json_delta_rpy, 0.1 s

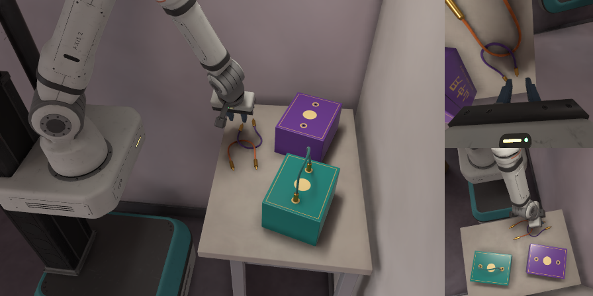R 444 223 759, 5 40 -91, -99 12 0, 28. Camera 575 -630 1498, -15 69 -71, 99 15 -6

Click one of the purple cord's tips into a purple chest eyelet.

{"arm": {"position": {"x": 0.1, "y": -0.4, "z": -0.5}}}
